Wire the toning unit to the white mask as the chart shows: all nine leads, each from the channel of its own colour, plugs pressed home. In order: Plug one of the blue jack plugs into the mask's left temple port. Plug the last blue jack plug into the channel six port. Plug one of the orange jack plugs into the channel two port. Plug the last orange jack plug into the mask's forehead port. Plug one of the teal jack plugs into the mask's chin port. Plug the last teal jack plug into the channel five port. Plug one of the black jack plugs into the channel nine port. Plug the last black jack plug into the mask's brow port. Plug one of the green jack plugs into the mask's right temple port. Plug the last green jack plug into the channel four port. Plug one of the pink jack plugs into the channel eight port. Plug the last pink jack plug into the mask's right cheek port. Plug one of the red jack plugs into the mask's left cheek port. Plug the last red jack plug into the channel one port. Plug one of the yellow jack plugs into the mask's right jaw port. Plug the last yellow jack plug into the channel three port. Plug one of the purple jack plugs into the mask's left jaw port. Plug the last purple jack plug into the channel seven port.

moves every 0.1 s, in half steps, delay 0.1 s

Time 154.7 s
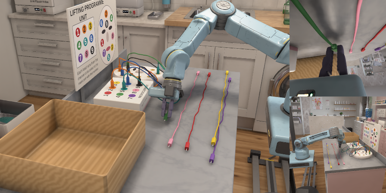C526 R521629480488588454597500476011e578557561

R473434518536482491500e487440437
R466430517540484491500e486436422
R464430513541484493500
R460430513543482497500
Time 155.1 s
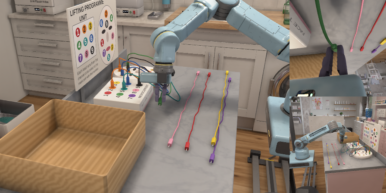C526 R514615483498598479599500488011e575544546

R456434515543482497500
R452438515546484498500
R447442515547486499500
R443448515547486501500
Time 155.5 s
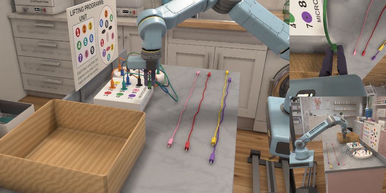C526 R504601486500599511600499501011e572536524

R436458520547484501500
R430472521550484502500
R430488521552486506500
R436502520551486508500
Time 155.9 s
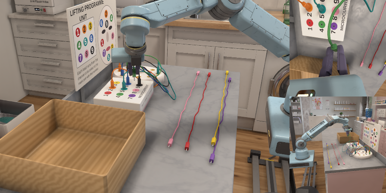C526 R490595491496589545599499511011e566541502

R447514519553486507500
R466524517551488508500e481538453
R479528512549488509500
R492522511538490508500
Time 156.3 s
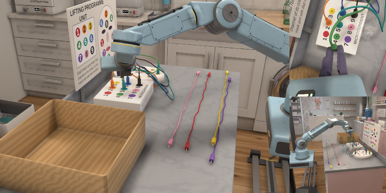C526 R482599494486567573598499520011e562549491

R497514504524492504500
R499508503512496501500
hold
hold
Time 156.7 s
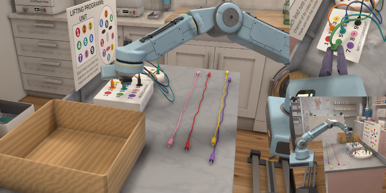C526 R481601495482558580597498523011e562550489

hold
R495502518
R491506536501500502500
R488514544
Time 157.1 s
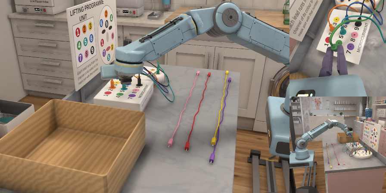C526 R480602499482558580597499523011e561550491

R488524539502500499500
R491534531502500499500
R495540521
R497542508
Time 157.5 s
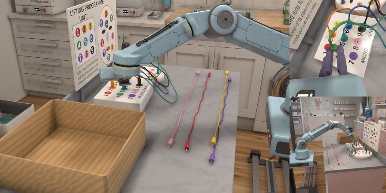C526 R478608506482557580597499523011e559553495

R499540503
R500532500e493518508
R502526499
R500516500
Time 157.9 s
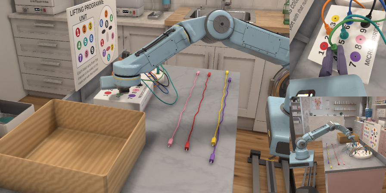C526 R478616506482557580597499523011e558557496

R500510500
R500512500
R500520500
R498524501
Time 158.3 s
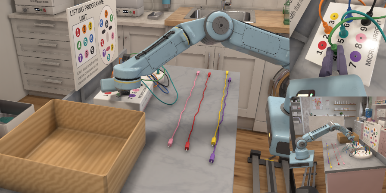C526 R479618506482557580597499523011e557558496

R498524501
R498530501
R498534501
hold
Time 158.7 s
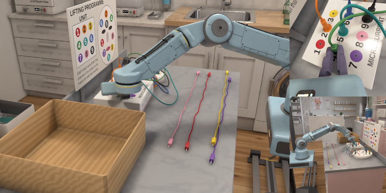C526 R479620506481555581597500523011e557559495

hold
hold
R500512500
R500498500
R500496500
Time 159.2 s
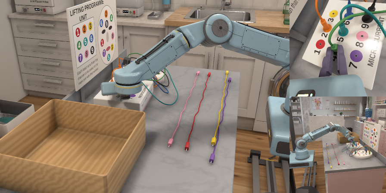C526 R479620506482556581597499523011e557559495

hold
hold
R502498499500500500510
R502500499500500500509
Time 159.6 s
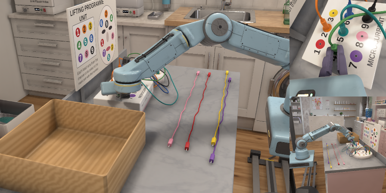C526 R479620506482557580597498523011e557558496

R504500498
R504502498
R504496494
R505488488
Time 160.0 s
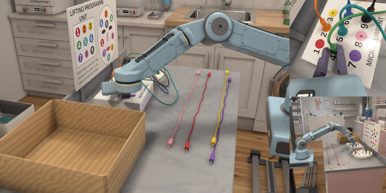C526 R479620506482557580597498523020e557558495

R505484482
R506478477
R509460464497502499500
R515440453490504498500e514470484
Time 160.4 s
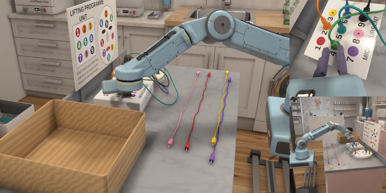C526 R481615501482557580597498523020e559554492

R529424441473508495500e521454497
R544418436459514494500e528444506
R563434424449518492500e531442518
R577460413445518492500e532442533
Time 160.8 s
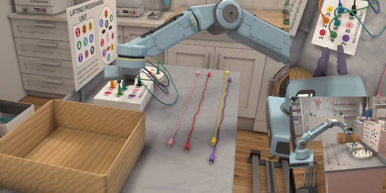C526 R488599488490574566599500516020e565543493

R585482406442518495500e528448548
R586502408443520497500e524462562
R586522408441520498500e517478574
R582540413442520500500e506496584
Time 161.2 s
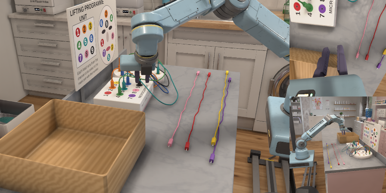C526 R506596468499595530600500502020e570535505

R571564422443520502500e494520592
R560584432442520504500e486544598
R545594451440520505500
R531590467439520508500
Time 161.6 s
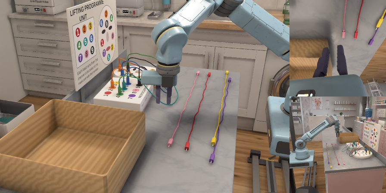C526 R521611452498599489599501488020e568542525

R519580480441520511500
R512562488445518511500e496578591
R508544494457514508500e500564572
R502526499471510505500e502542546
